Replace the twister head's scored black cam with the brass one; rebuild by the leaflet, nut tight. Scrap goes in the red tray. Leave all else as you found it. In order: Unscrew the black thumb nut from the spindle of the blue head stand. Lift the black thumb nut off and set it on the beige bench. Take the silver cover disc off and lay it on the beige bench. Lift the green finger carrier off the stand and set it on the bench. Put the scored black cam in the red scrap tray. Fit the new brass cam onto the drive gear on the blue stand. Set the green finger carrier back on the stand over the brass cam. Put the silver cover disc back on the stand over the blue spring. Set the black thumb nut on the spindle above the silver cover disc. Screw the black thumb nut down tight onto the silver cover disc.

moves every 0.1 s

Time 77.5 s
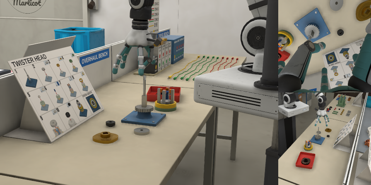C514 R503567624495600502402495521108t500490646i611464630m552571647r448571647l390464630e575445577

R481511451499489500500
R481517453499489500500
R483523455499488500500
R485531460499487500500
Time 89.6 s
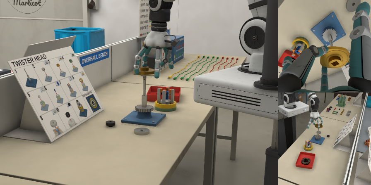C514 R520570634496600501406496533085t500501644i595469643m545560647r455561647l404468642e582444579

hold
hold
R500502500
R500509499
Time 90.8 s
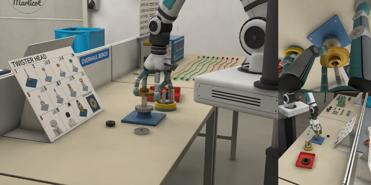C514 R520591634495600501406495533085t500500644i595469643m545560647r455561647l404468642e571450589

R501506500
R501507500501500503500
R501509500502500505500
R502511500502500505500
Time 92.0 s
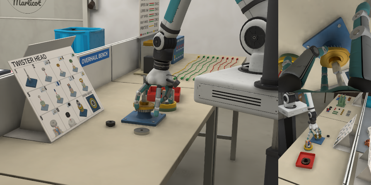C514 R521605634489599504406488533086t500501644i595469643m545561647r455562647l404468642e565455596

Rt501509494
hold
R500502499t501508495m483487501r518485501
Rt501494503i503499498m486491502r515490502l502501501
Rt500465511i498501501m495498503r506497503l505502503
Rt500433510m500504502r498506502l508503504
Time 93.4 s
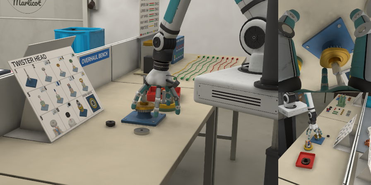C514 R520605634489599504406489533158t500413646i584472646m552571647r448572647l416473647e565455596

R501470500t500511500i491503500m494492500r506492500l509503500
R502458500t500508500i491503500m494491500r506491500l510503500
R502450501t500506500i490503500m494492500r506491500l510503500
R503446503499499498500t500504500i490503500m494491500r506491500l511503500
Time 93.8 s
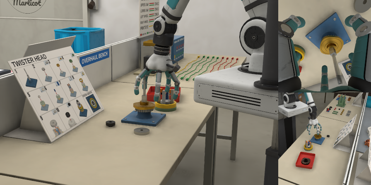C514 R520588634489599504406488533132t500426647i571477647m543560647r456560647l430477647e575448586

R504446510499497498500t500504500i490503500m498497500r503497500l505501500
R506450519499497498500t500506500i495502500m498497500r503497500l505502500
R510459530499497497500t500501500i499501500r501499500l502501500
R513469540499497497500t500502501i490503500m493490500r507490500l512504500
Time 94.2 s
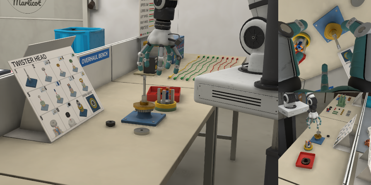C514 R523567642492600503405492529120t500432647i563479647m540555647r460555647l437479647e583444580

R514482548499497498500t500498500i499500500m500500499r500499500l501500500
R515495552499497498500t500502500m500499500r500499500l499500500
R515510550500497498500t500504500i503499500l496499500
R514523545500497497500t500504500
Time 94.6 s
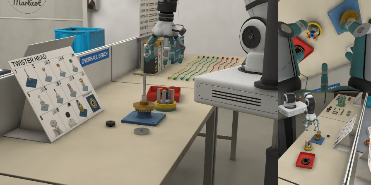C514 R529564663495600500403495524115t500433647i561480647m539552647r462552647l439480647e580448591

R512536535500497497500
R508545525500497498500
R505547515501497499500
R503544508501497499500
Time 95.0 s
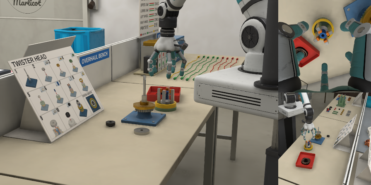C514 R532582676499600499402499519114t500435647i561480647m539552647r462552647l438480647e573457607

R502533502501498499500
R501520499
R501508499
hold
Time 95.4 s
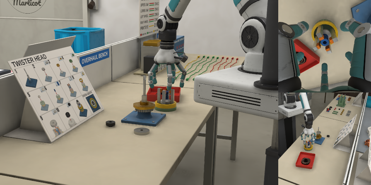C514 R532592677500600500402500518114t500435647i561480647m539552647r462552647l438480647e571461612

hold
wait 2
R500499499
R500499498
hold
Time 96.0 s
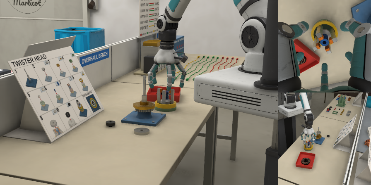C514 R532592677499600500402499518114t500435647i561480647m539552647r462552647l438480647e571461611

hold
hold
R501505500
R501512500500500499500
R501522500
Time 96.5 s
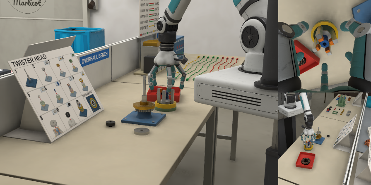C514 R532594676500600500402500518114t500435647i561480647m539552647r462552647l438480647e570462613

R500531499
R501535499
R501533500
R501525500
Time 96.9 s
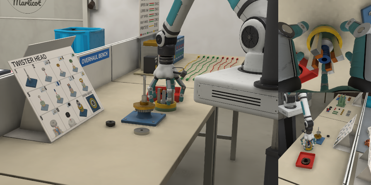C514 R532610677501600500402501518114t500435647i561480647m539552647r462552647l438480647e566470619

R501517499
R501512499
R501509499
R501505499
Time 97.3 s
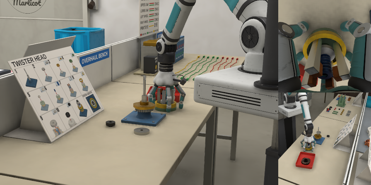C514 R532616676501600500402501518114t500435647i561480647m539552647r462552647l438480647e564473622

hold
hold
Rt500503500i497501500m498498500r502498500l503501500
Rt500505500i495502500m497497500r503497500l505501500
hold
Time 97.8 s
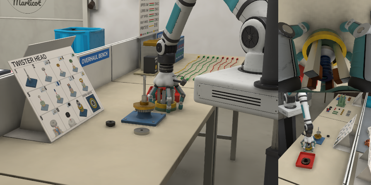C514 R532616676500600500402500518111t500438647i559481647m538551647r463551647l440481647e564474622

Ri495502500m497496500r503496500l505501500
Ri495502500m497496500r503496500l505502500
Rt500502500i495501500m497496500r503496500
Rt500504500i495501500m497496500r503496500l505502500
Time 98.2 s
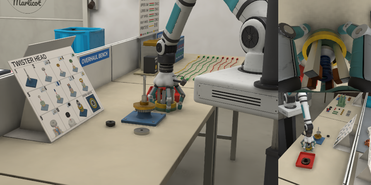C514 R532616676500600500402500518103t500440647i554483647m535548647r466547647l446482647e564473622

Ri495501500m497496500r503496500l505502500
Rt500505500i495502500m497496500r503496500l505502500
Rt500505500i495502500m497496500r503496500l501500500
Rt500505500i500501500m497496500r503496500l499500500
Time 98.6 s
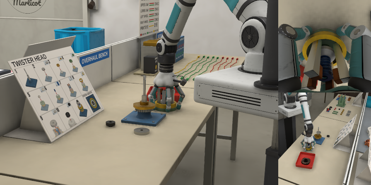C514 R532616676500600500402500518092t500446647i550484647m532543647r469543647l449484647e564473622

Rt500500499m497496500r503496500
Rm497496500r500499500
Rt500508499i490503499m495493499r505493499l509503499
Rt500522496i472509493m484479493r516478493l527509493
Rt500533490i458513483m475466484r526465483l542513484
Rt500535487i455514479m473463480r528462479l545513480
Rt500534488i456513480
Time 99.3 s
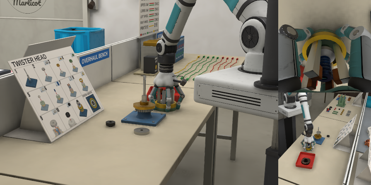C514 R532616676500600500402500518086t500449646i548485646m529541646r470542646l450485646e564474622

R501496500r527462480
R501491500
R500485500l545511481
R500482500
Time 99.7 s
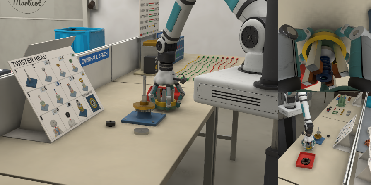C514 R532614676500600500402500518086t500449646i548485646m529540646r470542646l450485646e565472621

R501481500
R501484500
R500486500
R500487499
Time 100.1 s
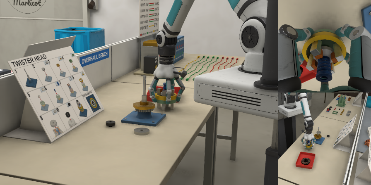C514 R532607677500600500402500518086t500449646i548485646m529540646r470542646l450485646e566468618

R501484499
R501477500
R500468499
R499456498
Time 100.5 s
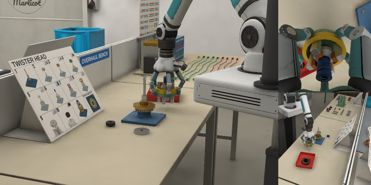C514 R532599676500600500402500518086t500449646i548485646m529540646r470542646l450485646e569464614

R498448496
R497445493
R495446489l546510480
R492446486
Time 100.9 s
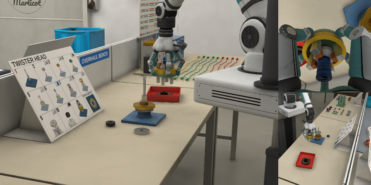C514 R531577674500600500402500518086t500449646i547485646m529541646r470542646l450485646e574454603

R488450480
R483457473
R479468465
R475481459
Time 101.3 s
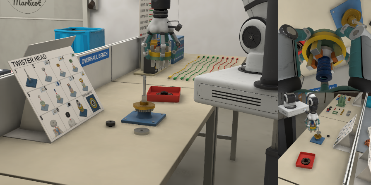C514 R523559662500600501402500518086t500449646i547485646m529541646r470541646l450485646e578448590

R474493455
R473499455
R477504461
R483508469
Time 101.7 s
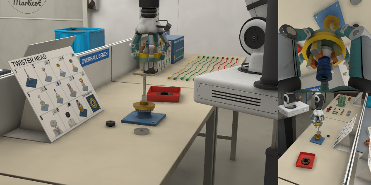C514 R513558645501600501402501518085t500449646i548485646m529540646r470541646l450485646e577446583

R490513480
R496518492
R500519499
R502514500r526461480l546509480
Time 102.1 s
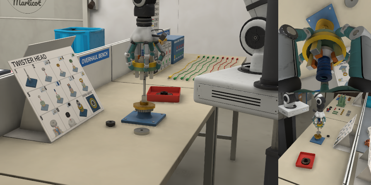C514 R509567638501600500402501518086t500449646i547485646m529540646r470541646l450485646e574447584

R502507500
R502501500
hold
hold
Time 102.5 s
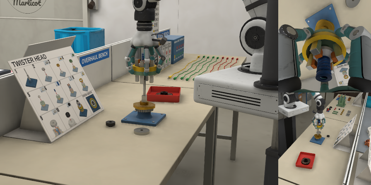C514 R509570638501600500402500518085t500449646i547485646m529540646r470541646l450485646e573448585

hold
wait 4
R502502500
R502508500
R502514500
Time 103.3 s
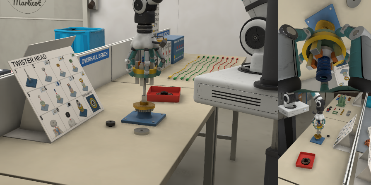C514 R509572638500600500402500518085t500449646i547485646m529540646r470541646l450485646e572448586

R502515500500499501500
R502512499
R502509499
R501507500
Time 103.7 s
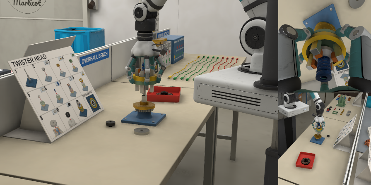C514 R509579637500600500401500517085t500449646i547485646m529540646r470541646l450485646e569450588

R501506500
R501506500
R501507500
R501509500i457512480m474464481r527463480
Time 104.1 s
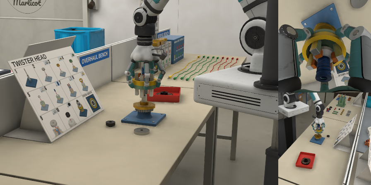C514 R509584638500600500401500517085t500449646i547485646m529540646r470541646l450485646e567451590

R502510500
R502512500
R501513500
R501511500
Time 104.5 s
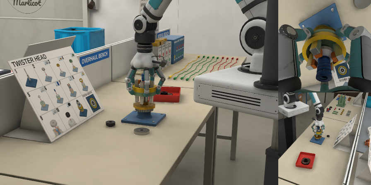C514 R509591638500600500401500517085t500449646i547485646m529540646r470541646l450485646e564454592

R501508500
R502507500
R502511500
R501511500500498500500
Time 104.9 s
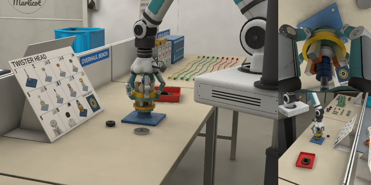C514 R509596638500600500401500517085t500449646i547485646m529540646r470541646l450485646e561456594

R501508500500496500500
R501504500500502500500
R501500501500508500500
R501499500500504501500
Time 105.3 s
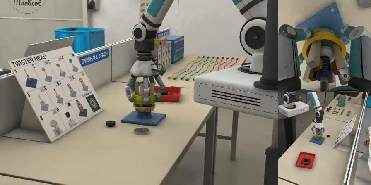C514 R509598638500600500402500520085t500449646i547485646m529540646r470541646l450485646e560457596

R501499500500498501500
R502498500500497500500
hold
R501498500
hold
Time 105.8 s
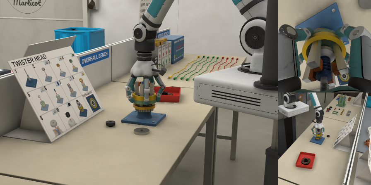C514 R509598638500600500402500517085t500449646i547485646m529540646r470541646l450485646e560457596

R501499500t500526492i466510487m480472488r521471488l536509487
Rt500509499i488503498m493490498r508489498l513502498
Rt500499500i500500501m500500501r500500501l500500501
Ri501500500m500501500r500501500
Rl500500499
R502500500t500500499i500500499m500500499r500500499l500500499
R502499500t500498500i502500500m501502500r499502500l498499500
R502495500t500494500i507498500m505506500r496505500l494498500
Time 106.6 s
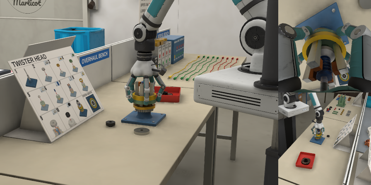C514 R509598638500600500402500517093t500445646i551484646m531543646r468544646l447484646e560457596

R501489500t500493500i508497500m506508500r495506500l494497500
R501478500t500496500i505498500m504505500r497504500l497498500
R501469500m501502500
R502458500
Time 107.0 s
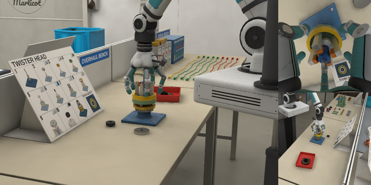C514 R509589638500600500402500517105t500440646i557482646m536549646r464549646l442481646e564453592

R502452500
R501457499500499500500
R501467495500497500500
R500477482500494500500
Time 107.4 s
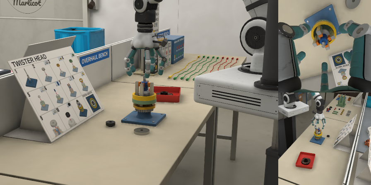C514 R509570636500600500401499514105t500440646i557482646m535549646r464549646l443481646e573448585

R499484467499492500500
R498490454499490500500
R497498448500488500500
R497511449500487500500
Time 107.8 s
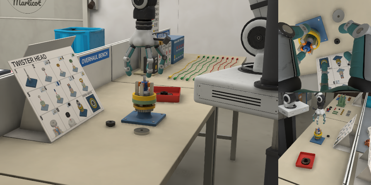C514 R508568615500600501400500498105t500440646i557482646m535549646r465549646l443481646e578444575

R498523455499487500500
R499536465499486500500
R499546475499486500500
R500552484500487500500
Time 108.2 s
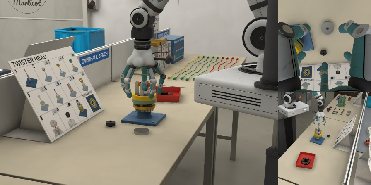C514 R507585601500600500403501477105t500440646i557482646m535549646r465549646l443481646e572446574

R501553490500487501500
R501549494499488501500
R501544497500491501500
R501532499500494501500
